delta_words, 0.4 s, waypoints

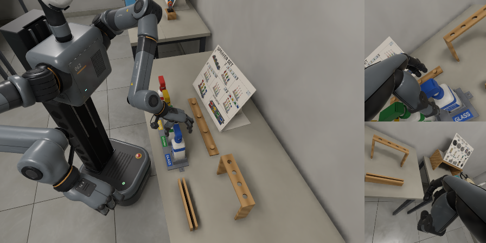R -218 636 237, -1 100 0, 94 1 -33, 11, tips 17 27 107, 26 65 109, 6 44 74, -13 40 67. L -16 744 575, 1 100 -1, -96 1 -27, 80, tips 17 2 123, 28 -95 125, 6 -95 124, -13 -40 66. Base. Camera 1720, 0 76 65, 100 0 0

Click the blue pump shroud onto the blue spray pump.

R right 0 open 1t500500500i499500500m500500500r500500500 L left 10 up 52 away 31 tipleft 1 close 1t500500500i500500500m500500500r500500500 B500500500
